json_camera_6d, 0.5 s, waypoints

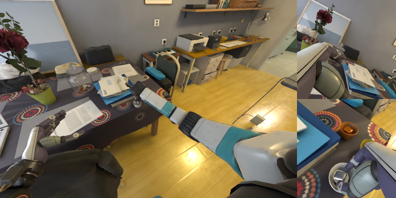R -82 19 743, -41 62 67, 60 -37 71, 5, tips 15 28 122, 16 63 122, 7 32 73, -8 28 67, -17 31 59. L -287 87 366, 49 -35 80, 78 59 -22, 93, tips 15 10 122, 21 -103 119, 4 -105 123, -13 -106 119, -28 -101 98. Camera 569, 0 -72 -69
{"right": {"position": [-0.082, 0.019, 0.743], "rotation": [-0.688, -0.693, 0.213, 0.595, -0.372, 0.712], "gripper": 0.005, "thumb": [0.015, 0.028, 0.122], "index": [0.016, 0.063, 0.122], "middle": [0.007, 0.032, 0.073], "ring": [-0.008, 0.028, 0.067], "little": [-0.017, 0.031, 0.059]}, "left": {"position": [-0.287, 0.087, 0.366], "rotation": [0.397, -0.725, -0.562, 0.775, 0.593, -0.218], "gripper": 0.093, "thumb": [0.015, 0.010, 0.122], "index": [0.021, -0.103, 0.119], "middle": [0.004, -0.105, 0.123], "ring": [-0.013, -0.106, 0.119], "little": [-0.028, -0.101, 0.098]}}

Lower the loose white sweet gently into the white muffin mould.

{"right": {"position": [-0.082, 0.019, 0.743], "rotation": [-0.688, -0.694, 0.213, 0.595, -0.372, 0.712], "gripper": 0.006, "thumb": [0.015, 0.027, 0.122], "index": [0.016, 0.064, 0.122], "middle": [0.007, 0.032, 0.073], "ring": [-0.008, 0.028, 0.067], "little": [-0.016, 0.031, 0.059]}, "left": {"position": [-0.287, 0.087, 0.366], "rotation": [0.397, -0.725, -0.563, 0.775, 0.593, -0.217], "gripper": 0.093, "thumb": [0.015, 0.010, 0.122], "index": [0.021, -0.103, 0.119], "middle": [0.004, -0.105, 0.123], "ring": [-0.013, -0.106, 0.119], "little": [-0.028, -0.102, 0.098]}}
